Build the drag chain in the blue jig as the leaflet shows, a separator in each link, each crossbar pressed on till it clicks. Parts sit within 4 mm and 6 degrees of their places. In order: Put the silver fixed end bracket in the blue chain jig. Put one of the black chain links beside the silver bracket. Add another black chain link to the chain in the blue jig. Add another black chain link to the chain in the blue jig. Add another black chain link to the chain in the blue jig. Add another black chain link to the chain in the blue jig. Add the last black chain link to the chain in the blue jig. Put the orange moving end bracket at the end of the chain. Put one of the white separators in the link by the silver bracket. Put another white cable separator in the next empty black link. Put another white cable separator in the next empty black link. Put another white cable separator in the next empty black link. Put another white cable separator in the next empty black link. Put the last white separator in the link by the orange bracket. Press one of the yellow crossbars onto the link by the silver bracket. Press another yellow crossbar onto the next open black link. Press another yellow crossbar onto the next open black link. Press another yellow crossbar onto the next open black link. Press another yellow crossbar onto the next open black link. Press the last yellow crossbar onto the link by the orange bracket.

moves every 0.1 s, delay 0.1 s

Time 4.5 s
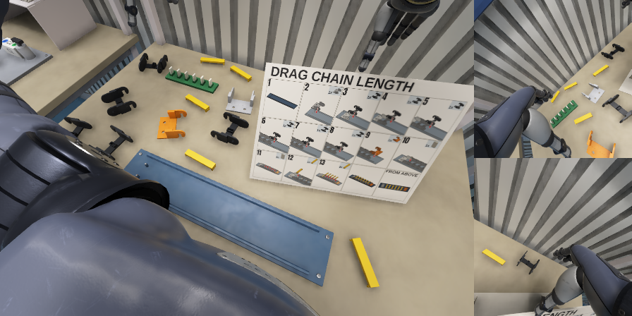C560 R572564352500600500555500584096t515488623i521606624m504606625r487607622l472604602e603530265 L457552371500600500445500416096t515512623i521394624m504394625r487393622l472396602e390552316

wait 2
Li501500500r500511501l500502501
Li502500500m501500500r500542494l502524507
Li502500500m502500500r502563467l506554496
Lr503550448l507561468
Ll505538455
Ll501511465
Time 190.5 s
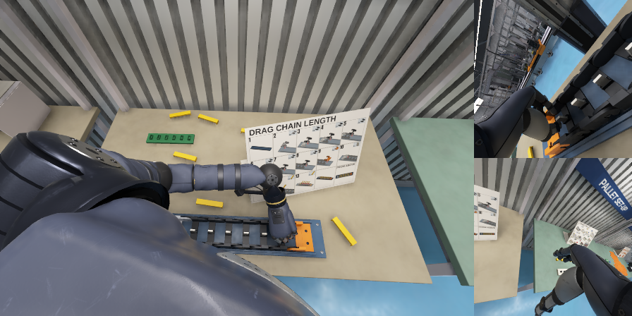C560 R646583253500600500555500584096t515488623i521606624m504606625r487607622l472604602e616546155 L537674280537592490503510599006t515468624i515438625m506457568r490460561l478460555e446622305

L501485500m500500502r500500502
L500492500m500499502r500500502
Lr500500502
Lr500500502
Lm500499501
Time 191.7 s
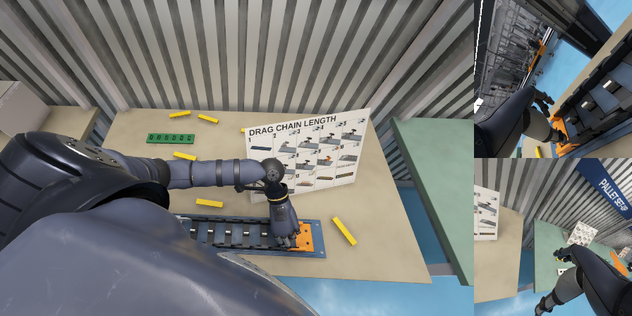C560 R646583253500600500555500584096t515488623i521606624m504606625r487607622l472604602e616546155 L537667280537592489503510599064t515498627i518407627m504431619r490460566l479461559e446621307

Lm502484500
hold
L499500501500499500500t500496501i501504501m501505500
L493500506500494500500t500489501i500512501m500512500
L485501512500488501500t500487501i500512501m500512500
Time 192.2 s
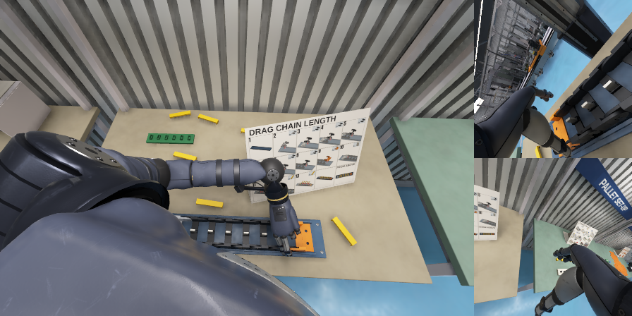C560 R646583253500600500555500584096t515488623i521606624m504606625r487607622l472604602e616546155 L537667280538592490501510599096t515509624i524397625m506398625r490460566l479461559e443621306

L475501520500480503500t499488500i500509499m500512500e461495492
L466500529500472503500t499488500i500509499m500512500e449490489
L460501534500466504500t500487500i500511500m500512500e441484487
L457501538499463504500t500487500i500512500m500512500e442478485
L456501539499463504500t500489500i500512500m500512500e446475483
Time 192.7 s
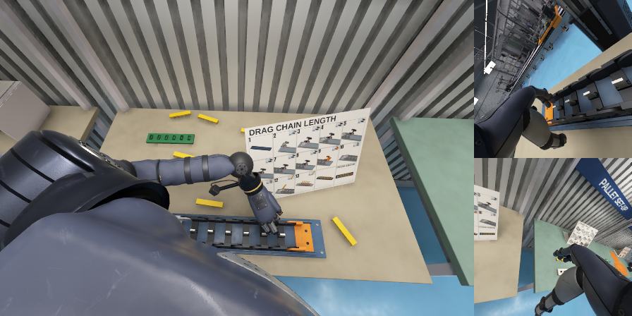C560 R646583253500600500555500584096t515488623i521606624m504606625r487607622l472604602e616546155 L523668293534594505460509591061t515491625i523414625m506416625r490460566l479461559e423616302

L457501540499463504500t500492500i500510500m500505500
L457502540498462504500t500498500i500505500m500505500
L457502540497462503500t500498500i500503500m500502500
L457502541497462502500t500498499m500503499e471480477
L457501542497462502500t500498500m500501500e479487472
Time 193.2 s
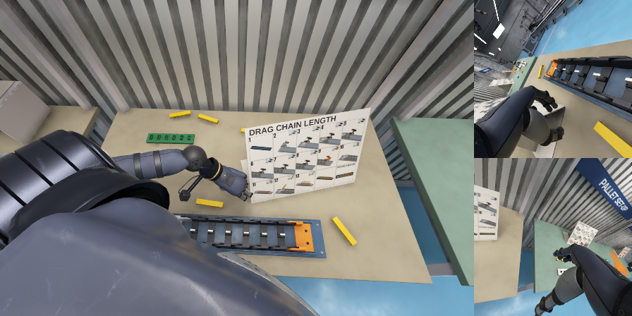C560 R646583253500600500555500584096t515488623i521606624m504606625r487607622l472604602e616546155 L496668318515597520407507536037t515480625i523428625m506428625r490460566l479461559e395600291

L458501543496463502500t500497500i500502500m500502500e487496471
L461502546496464502500t500500501i501500500m500499500
L464502549497466502500m500499500
L468502552497467501500t500501500i500499500m500499500
L470502554496468500500
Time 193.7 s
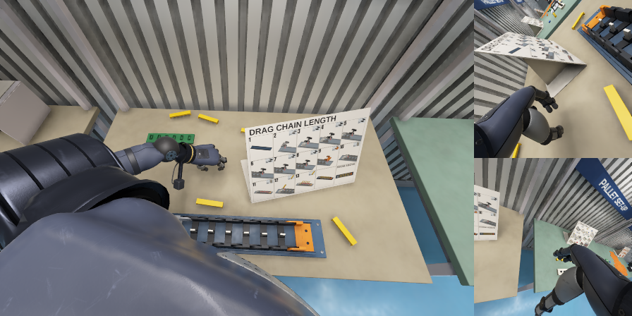C560 R646583253500600500555500584096t515488623i521606624m504606625r487607622l472604602e616546155 L476668341501598518403506475035t515478625i524428625m506428625r490460566l479461559e392600281

L471501555496469500500
L471501555497469500500
L471501555497469499500
L472501554497469498500e532522514
L472501554497469498500e534520520
